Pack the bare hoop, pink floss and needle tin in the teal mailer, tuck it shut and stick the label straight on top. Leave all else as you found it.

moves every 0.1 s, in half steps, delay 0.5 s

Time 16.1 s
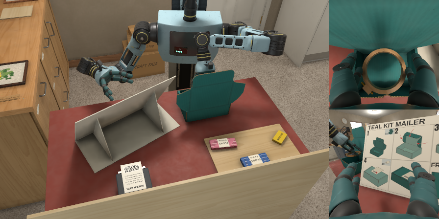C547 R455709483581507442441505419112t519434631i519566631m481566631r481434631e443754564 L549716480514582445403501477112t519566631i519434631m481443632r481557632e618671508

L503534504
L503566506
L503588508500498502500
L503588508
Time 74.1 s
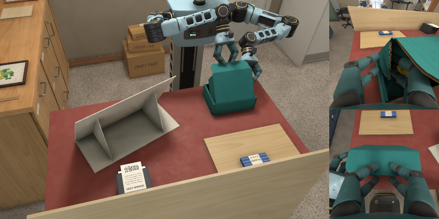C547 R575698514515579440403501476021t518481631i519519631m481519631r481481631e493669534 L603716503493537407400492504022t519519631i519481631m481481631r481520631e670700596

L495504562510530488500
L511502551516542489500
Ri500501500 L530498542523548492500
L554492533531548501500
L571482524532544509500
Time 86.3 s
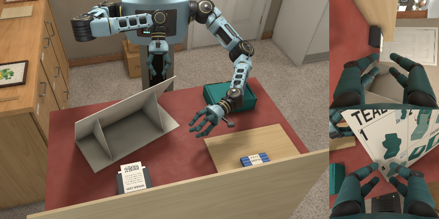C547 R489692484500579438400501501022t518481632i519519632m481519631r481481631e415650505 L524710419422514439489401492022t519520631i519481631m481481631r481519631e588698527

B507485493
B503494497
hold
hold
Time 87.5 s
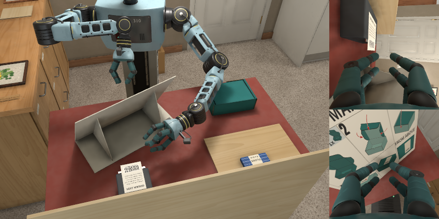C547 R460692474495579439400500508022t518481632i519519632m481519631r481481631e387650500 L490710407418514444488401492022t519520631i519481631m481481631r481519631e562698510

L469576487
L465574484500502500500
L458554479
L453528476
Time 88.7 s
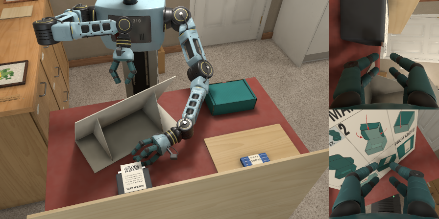C547 R460692474495579438400500508022t518481632i519519632m481519631r481481631e387650500 L477724399417513446489401493022t519520631i519481631m481481631r481519631e542703502

hold
hold
hold
hold
Lt500496500i500504500m500505500r500495500
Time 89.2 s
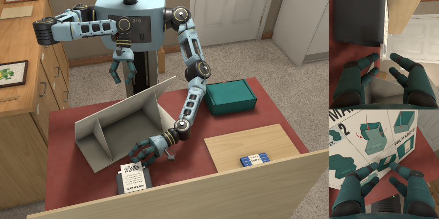C547 R460692474495579439400500508022t518481632i519519632m481519631r481481631e387650500 L476724398417514445489401492022t519520631i519481631m481481631r481519631e541703501

hold
Li500504500m500505500r500495500
Lt500496500i500504500m500505500r500495500
Li500504500m500505500r500495500
Lt500496500i500504500m500505500r500495500
Lt500496500i500504500m500505500r500495500
Lt500496500i500504500m500505500r500495500
Lt500496500i500504500m500505500r500495500
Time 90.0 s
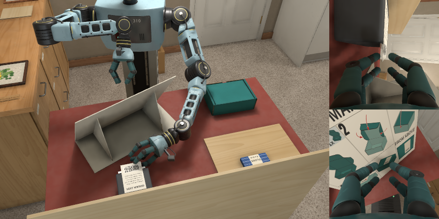C547 R460692474495579439400500508022t518481632i519519632m481519631r481481631e387650500 L476724398417514445489401492014t519516631i519485631m481485631r481515631e541703501

Lt500496500i500504500m500504500r500496500
L501492504t500496501i500504501
L501480504t500499500i500501500
L498464502500502500500t500490495i500517491m500519490r500481490
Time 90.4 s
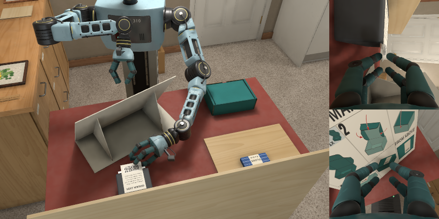C547 R460692474495579439400500508022t518481632i519519632m481519631r481481631e387650500 L476724398417514445489401492005t519511631i519490631m481491631r481509631e541703501

L498450500t500480486i500532477m500533476r500467476
L500438500t500474481i500540466m500541464r500459464
L502428498i500538467
L501426496t500475483
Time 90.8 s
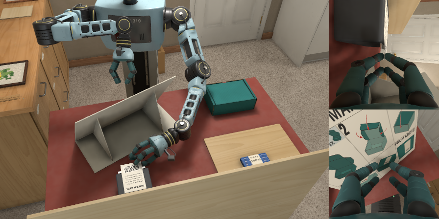C547 R460692474495579438400500508022t518481632i519519632m481519631r481481631e387650500 L476724398417514445489401492000t519507632i519492632m481493632r481507632e542703501

L501422494t500476484i500537468
L499436494
L500460498
hold
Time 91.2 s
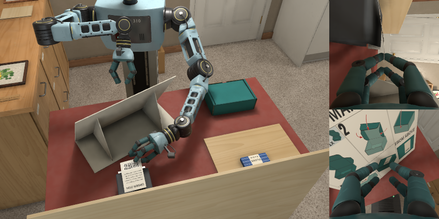C547 R460692474495579439400500508022t518481632i519519632m481519631r481481631e387650500 L476716398417514446488401492000t519505629i519495630m481495631r481505631e545699500

hold
L498496502
hold
hold
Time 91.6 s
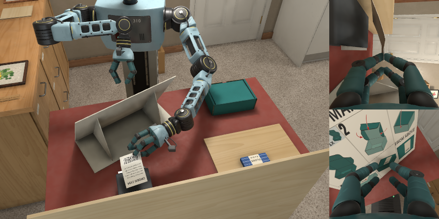C547 R460692474495579439400500508022t518481632i519519632m481519631r481481631e387650500 L476704396417514446488401492000t519505629i519495630m481495631r481505631e547694499

hold
L499498504 B498503503
B493510513
B486521527
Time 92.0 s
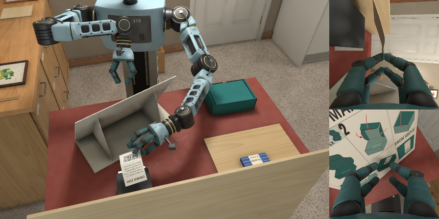C547 R460692474495579439400500508022t518481632i519519632m481519631r481481631e387650500 L477703396417514446488401492000t519505629i519495630m481495631r481505631e547694499

B478531540
B471540551
B466546560
B464550565
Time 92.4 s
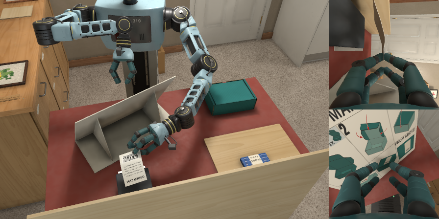C547 R461692474496579439400501508022t518481632i519519632m481519631r481481631e390650500 L478703397417514446488401492000t519505629i519495630m481495631r481505631e550694501

B463551566
B464549564
B466545559
B471539551
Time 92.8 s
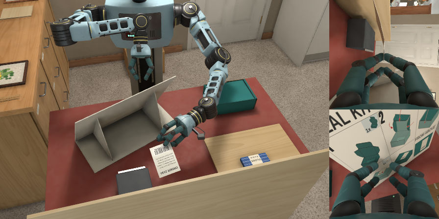C547 R490692484504579439400501495022t518481632i519519632m481519631r481481631e419649501 L516703410425514435490401491000t519505629i519495630m481495631r481505631e577694526

B478531540
B486521527
B493510513
hold
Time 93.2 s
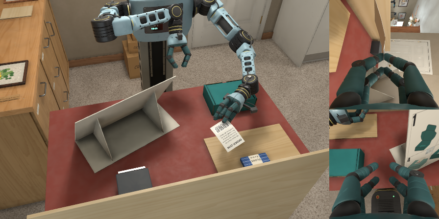C547 R529692507515579440403500476022t518481632i519519632m481519631r481481631e455649509 L569703438439514422492401489000t519505629i519495630m481495631r481505631e606694563

hold
Li500538467
hold
hold
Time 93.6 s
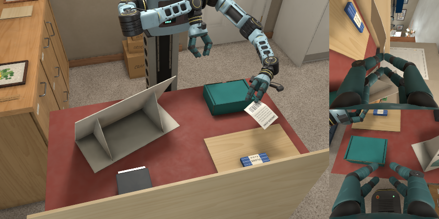C547 R548692522521579442406500466022t518481632i519519632m481519631r481481631e470650514 L596703459447513416493401489000t519505629i519495630m481495631r481505631e616694581

hold
hold
hold
hold
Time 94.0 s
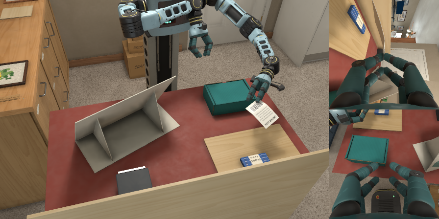C547 R547692521522579442406501466022t518481632i519519632m481519631r481481631e471650514 L595703458447514416493401488000t519505629i519495630m481495631r481505631e616694581

hold
R510508466500480500500t500505499i500495499m500497500r500503500 L491500540503508508500
R522520429502460502500t500506499i500494499m500495500r500505500 L481502578507516517500
R529528400502444502500t500506500i500494500 L476504608510524523500
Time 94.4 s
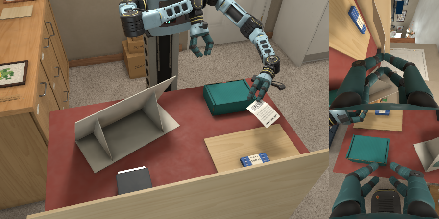C547 R548692522522579442406500465022t518481632i519519632m481519631r481481631e471650514 L595703458447514416493401488000t519505629i519495630m481495631r481505631e616694581

R532530391500438502500t500505500i500495500m500495500r500505500 L474504616513526526500
R533530389500436502500t500505500i500496500m500495500r500505500 L472504619513528526500
R533528387500436502500t500505500i500495500m500495500r500505500 L472504621513528526500
R533530387500436502500t500505500i500495500m500495500r500505500 L472504621511530527500
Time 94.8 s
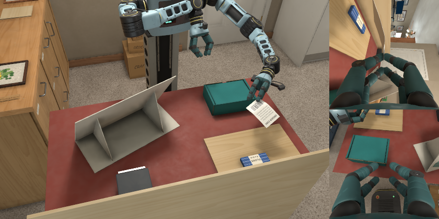C547 R549693519524579444408500461018t518483631i519518631m481518631r481482631e467651513 L595703461445513417495401487000t519505629i519495630m481495631r481505631e619695585

R533530387500436500500t500505500i500495500m500495500r500505500 L472504621511530527500
R535530386502436500500t500504500i500495500m500495500r500505500 L472504621511530527500t500477485i500538466
R534528391502438498500i500496500m500495500r500505500 L473504614511528527500
R523520421500456498500t500508496i500488494m500489495r500511495 L480502583507520519500
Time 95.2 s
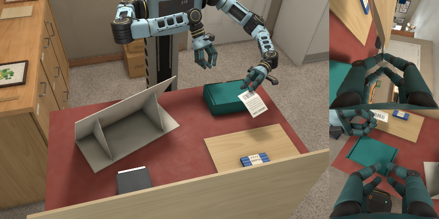C547 R556698502540581457427499432006t518490631i519512631m481512631r481488631e458658512 L590704480433510426507402480000t519505629i519495630m481495631r481505631e626698599

Rt500505498i500493497m500495498r500506498
Rm500495497r500505497
Rm500495498 L497498507500504502500
Rm500495498
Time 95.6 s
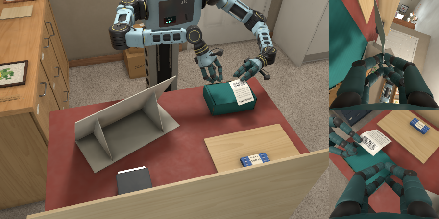C547 R562703484551583475456500410000t518494632i519508632m481507631r481493631e460665511 L586705500422504438517405472000t519505629i519495630m481495631r481505631e629699613

Rt500504498i500494497
hold
R505500503500494498500t500503498i500495497m500496498 L491498497500502500500
R515504505499484496500r500504498 L482500491500504500500
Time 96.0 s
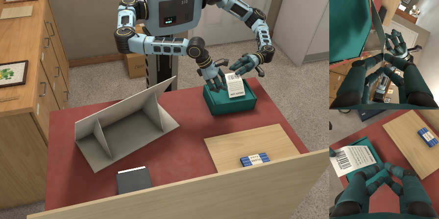C547 R565705476554582483470500405000t518495631i519507631m481506631r481494631e462667511 L584705508418500443521407469000t519505629i519495630m481495631r481505631e630700616

R526506508499476494500 L478502488500506500500
R532510511499472492500i500495498 L484508491502504500500
R534508510499472492500 L493512495
R535508512501472492500 L496512501504500499500
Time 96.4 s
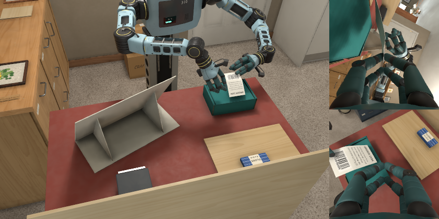C547 R565705476555582483470500405000t518495631i519507631m481506631r481494631e462667511 L584705508417500444522408468000t519505629i519495630m481495631r481505631e629700616

R535508512501470492500 L496514503
R534508510498470490500t500502499 L498514500504500501500
R534510510498470490500 L500512498508500501500
R534510510498470490500 L499508496514500502500
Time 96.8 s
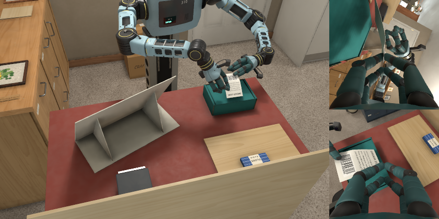C547 R569707477559580490483500401000t518495631i519507631m481506631r481494631e466669511 L582706506416500446521408467000t519505629i519495630m481495631r481505631e628701613

R531514513499474492500i500496498 L499504496519498503500
R525520516499478494500r500504498 L499502496521498504500
R513528518499486496500m500497498 L499500494523500504500
R503538520500492498500 L499500494523500504500e507480483
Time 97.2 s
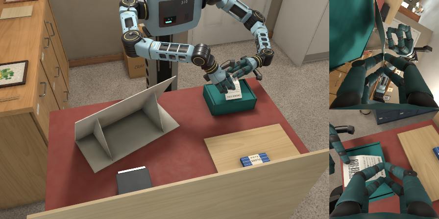C547 R575708479563577501500501400000t518494631i519507631m481506631r481494631e472673512 L581709506416501446521409465000t519505629i519495630m481495631r481505631e628701612

R497542519 L499500494521500502500
R496540513
R495534507
R497530505
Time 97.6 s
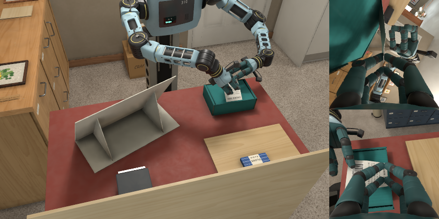C547 R581711481566575510515500401000t518494631i519507631m481506631r481493631e478676514 L582710505416505446523413456000t519505629i519495630m481495631r481505631e629699611

R496524503t500502499
hold
R496512503
Rr500503499
